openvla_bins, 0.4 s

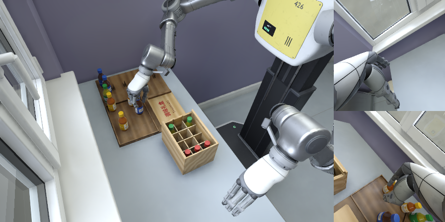R -124 -37 1066, 0 65 76, -70 54 -47, 14, tips 15 29 134, 17 72 136, 7 47 80, -11 43 71. L 214 224 641, 0 65 76, 81 -44 38, 104, tips 9 10 133, 25 -112 135, 7 -113 135, -11 -113 131. Base. Camera 964, 0 -65 -76

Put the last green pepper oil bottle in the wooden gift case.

70 93 161 128 128 130 35 128 128 128 128 128 128 128 128 128 128 128 128 128 128 128 128 128 128 255 128 128 128 128 128 128 128 128 128 128 128 128 128 128 128
